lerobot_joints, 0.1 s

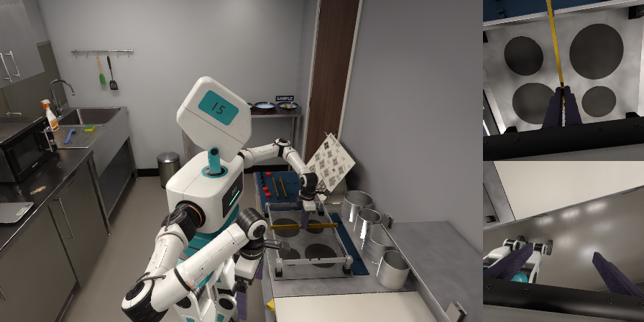R joints 113 74 -81 120 -67 113 -128, 330 -330 310, 0 0 -100, 0 -100 0, 128. L joints 82 61 -88 118 -95 87 80, 396 267 101, -1 0 -100, 40 -92 -1, 6. Torso joints 399. Base. Camera 506 -867 1046, -31 82 -47, 94 35 -1
{"right_j1.pos": 113.2, "right_j2.pos": 73.7, "right_j3.pos": -80.7, "right_j4.pos": 120.1, "right_j5.pos": -67.1, "right_j6.pos": 113.2, "right_j7.pos": -128.2, "right_grip.pos": 100, "left_j1.pos": 82.4, "left_j2.pos": 61.5, "left_j3.pos": -88.5, "left_j4.pos": 117.6, "left_j5.pos": -95.5, "left_j6.pos": 87.4, "left_j7.pos": 79.6, "left_grip.pos": 4, "t1.pos": 399.3, "forward.pos": 0.0, "left.pos": 0.0, "turn_left.pos": 0.0}

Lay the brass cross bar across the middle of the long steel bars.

{"right_j1.pos": 113.2, "right_j2.pos": 73.7, "right_j3.pos": -80.7, "right_j4.pos": 120.2, "right_j5.pos": -67.1, "right_j6.pos": 113.2, "right_j7.pos": -128.2, "right_grip.pos": 100, "left_j1.pos": 81.4, "left_j2.pos": 61.4, "left_j3.pos": -88.9, "left_j4.pos": 117.4, "left_j5.pos": -96.5, "left_j6.pos": 86.4, "left_j7.pos": 79.5, "left_grip.pos": 0, "t1.pos": 399.4, "forward.pos": 0.0, "left.pos": 0.0, "turn_left.pos": 0.0}
